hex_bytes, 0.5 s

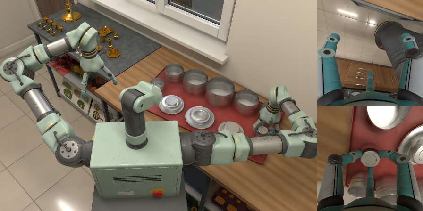R 513 1062 836, -1 100 0, -72 0 70, 48, tips 0 -31 146, 28 17 147, -28 17 147. L -271 802 888, 0 100 0, 100 0 4, 142, tips 0 82 147, 71 -41 147, -71 -41 147. Base. Camera 1919, 0 73 68, 100 0 0

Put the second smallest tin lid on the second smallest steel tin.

8A49D77038008008007BD80077480488184A80577A84A805800800800800800800000800800800800800800800800800800800800
